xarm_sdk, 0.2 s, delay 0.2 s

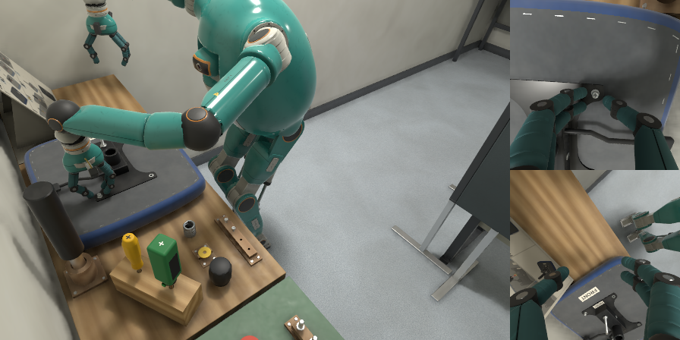R 417 -188 990, 0 -1 -100, -89 46 0, 75, tips 0 -47 145, 12 46 147, -12 46 146. L 576 243 843, -3 1 -100, 99 14 -3, 22, tips 0 20 146, 12 -19 147, -12 -20 146. Base. Camera 535 989 1523, -37 -63 -68, -88 48 4
right.set_servo_cartesian([417.3, -188.1, 989.6, -179.8, -0.4, -117.4])
right.set_gripper_position(507)
right.move_thumb(0.0, -46.7, 145.3)
right.move_index(11.5, 45.6, 146.5)
right.move_middle(-11.5, 45.6, 146.2)
left.set_servo_cartesian([576.0, 242.7, 842.8, -178.6, -0.6, 97.9])
left.set_gripper_position(151)
left.move_thumb(0.0, 19.9, 145.9)
left.move_index(11.5, -19.5, 147.1)
left.move_middle(-11.5, -19.9, 146.4)
base.move(0.0, 0.0, 0.0)

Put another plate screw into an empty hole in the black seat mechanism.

right.set_servo_cartesian([417.2, -188.1, 989.7, -179.8, -0.4, -117.4])
right.set_gripper_position(508)
right.move_thumb(0.0, -47.3, 145.6)
right.move_index(11.5, 45.9, 146.6)
right.move_middle(-11.5, 46.1, 146.2)
left.set_servo_cartesian([567.9, 249.3, 872.3, -178.6, -0.6, 97.9])
left.set_gripper_position(229)
left.move_thumb(0.0, 25.7, 145.8)
left.move_index(11.5, -24.5, 147.1)
left.move_middle(-11.5, -25.3, 146.4)
